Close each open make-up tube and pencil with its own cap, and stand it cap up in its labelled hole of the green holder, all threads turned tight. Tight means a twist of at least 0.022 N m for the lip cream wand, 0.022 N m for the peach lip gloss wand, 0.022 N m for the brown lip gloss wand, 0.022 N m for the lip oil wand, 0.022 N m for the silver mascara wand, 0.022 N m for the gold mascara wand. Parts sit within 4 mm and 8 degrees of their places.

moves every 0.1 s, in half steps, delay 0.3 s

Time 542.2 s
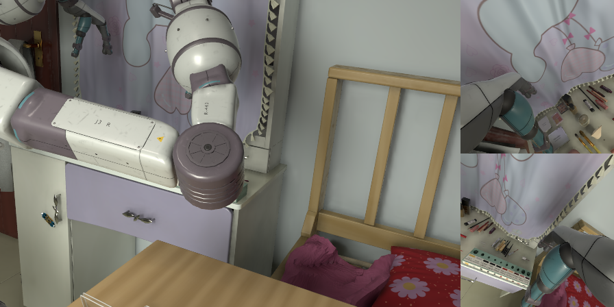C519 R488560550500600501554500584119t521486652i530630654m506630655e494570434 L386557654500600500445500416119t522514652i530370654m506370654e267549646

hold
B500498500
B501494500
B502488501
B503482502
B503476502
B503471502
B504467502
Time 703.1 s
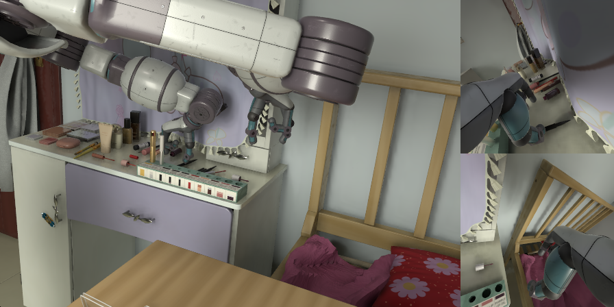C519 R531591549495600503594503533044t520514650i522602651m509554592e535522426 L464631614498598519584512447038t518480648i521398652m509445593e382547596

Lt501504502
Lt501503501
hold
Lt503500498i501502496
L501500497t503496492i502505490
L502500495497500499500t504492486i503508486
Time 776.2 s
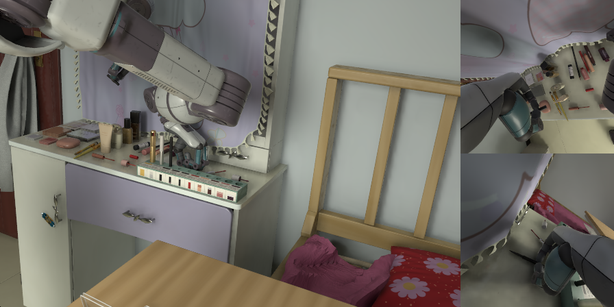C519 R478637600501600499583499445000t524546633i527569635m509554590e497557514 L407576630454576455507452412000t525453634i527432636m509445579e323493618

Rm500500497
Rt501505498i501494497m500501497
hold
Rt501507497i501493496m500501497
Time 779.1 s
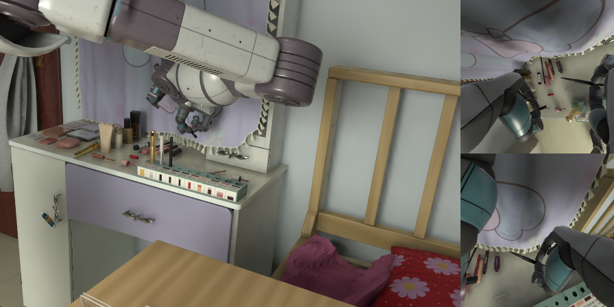C519 R477606598482593532587500549000t524547633i528569635m509555579e528535476 L445588605454576454512454412000t525453634i527432636m509445579e360501614

R499494498523464492500e511496447 L502502499
R501498497523466492500
R501500497523466492500
R502500499523468492500
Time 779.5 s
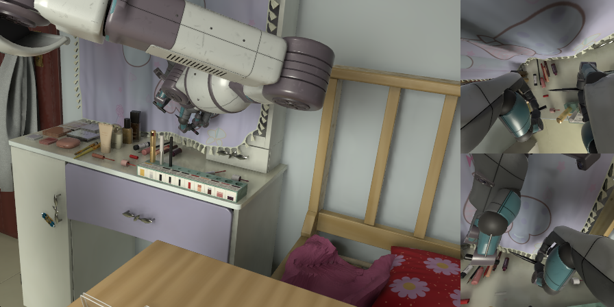C519 R477603598478590539574490566000t524547633i528569635m509555579e531534465 L449589603455576454513455412000t525453634i527432636m509445579e366503612

R502502499522470490500
R502504499516478493500t502506498i501491495m500501499
R502504499511486495500
R500502500506492499500
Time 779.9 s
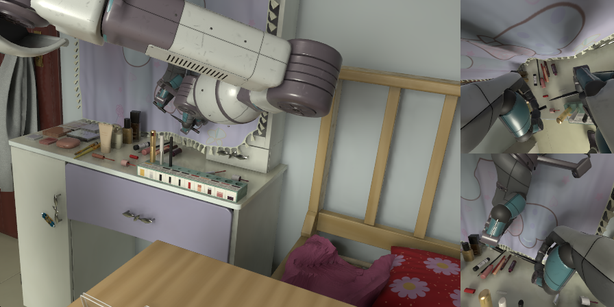C519 R476602598473584547553473580000t524547633i528569635m509555579e533534456 L449589604455577454513455412000t525453634i527432636m509445579e366503612

Re501498497
hold
R500500500
hold
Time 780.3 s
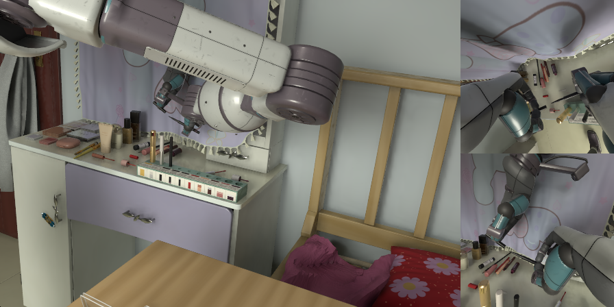C519 R476603598471582550544465583000t525547633i528569635m509556579e533536451 L449590604455577454513455412000t525453634i527432636m509445579e366503612

R500500500501500502500 L498500501
R500500500502500504500 L495498502498500496500
R500500500503498507500 L491494504497500493500
R500500500505498511500 L486492504494500487500
R500500500506498513500 L486492504492500486500
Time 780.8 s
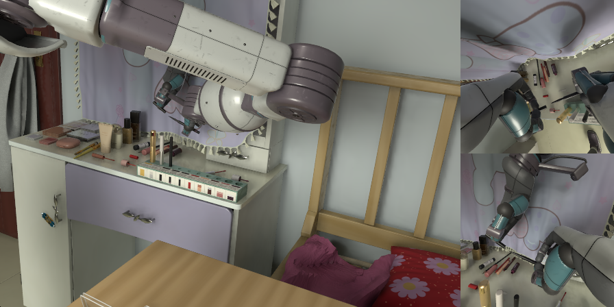C519 R476603598471582550544465583000t525547633i528569635m509556579e533536451 L449590604455577454513455412000t525453634i527432636m509445579e366503612

R500500500506498513500 L495498502492498486500
R500500500504498509500 L503502501496498491500
L508506499498500495500
L510502498
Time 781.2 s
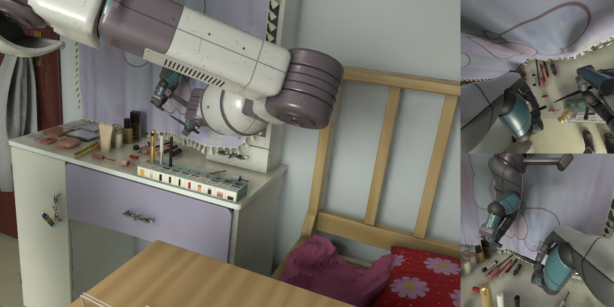C519 R476603598465578552546466582000t525547633i528569635m509556579e532538449 L447588604460578452509451413000t525453634i527432636m509445579e359504615

hold
hold
L498500501
hold
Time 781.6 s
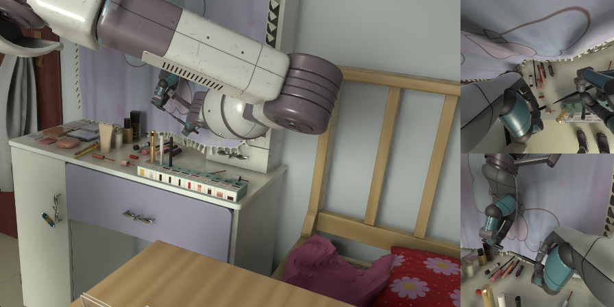C519 R476603598461576553546466582000t525547633i528569635m509556579e532539448 L448589604464579450507449415000t525453634i527432636m509445579e357505615

hold
L502502499
hold
L506504499
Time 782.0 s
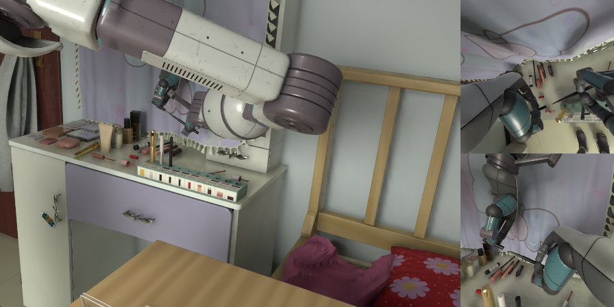C519 R476603598461576553546466582000t525547633i528569635m509556579e532539448 L448589604464579450507449415000t525453634i527432636m509445579e357505615

L509506500499502498500e510498498
L512508497
L510506498
L506506499
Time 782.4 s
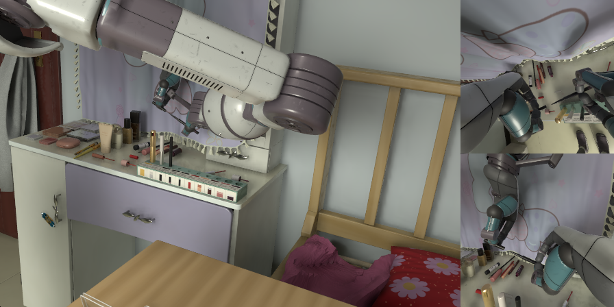C519 R476603598461576553546466582000t525547633i528569635m509556579e532539448 L449589604464579450507449415000t525453634i527432636m509445579e358505615

L503502501
hold
hold
Rt501506499i501491494
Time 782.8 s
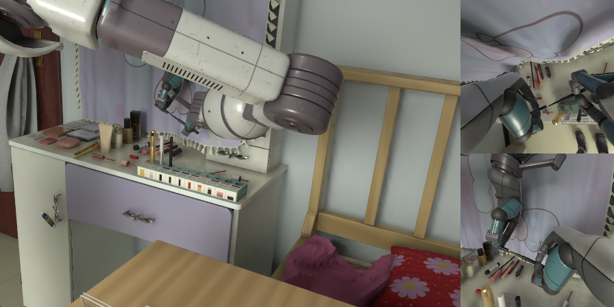C519 R476603598461576553546466582000t525547633i528569635m509556579e532539448 L451591604464579450506448415000t525453634i527432636m509445579e360505614

L504500498
L505502498499500498500
L507504497
L507506497
L512506497
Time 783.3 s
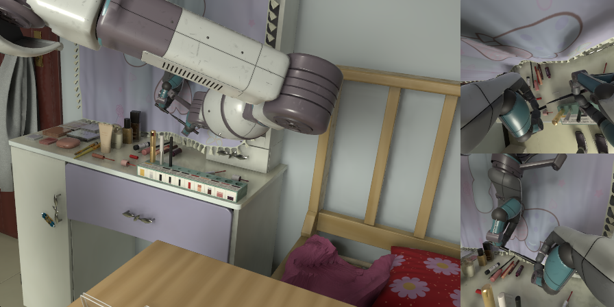C519 R476603598461576553546466582000t525547634i527568635m509556579e532539448 L451591604464579450506448415000t525453634i527432636m509445579e360505614

L512506497
L512506497
L510506498
L510506498
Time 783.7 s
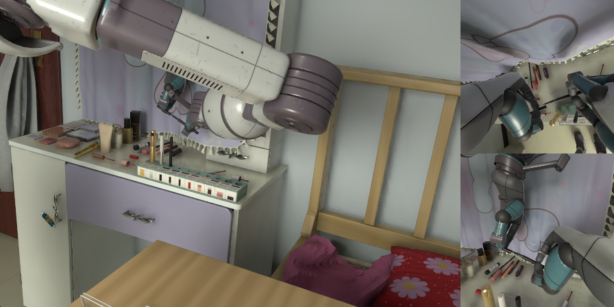C519 R476603598461576553546466582000t525547634i527568635m509556579e532539448 L453592603465579449505448415000t525453634i527432636m509445579e361506614

L510506498
L509506496
L500500500
hold
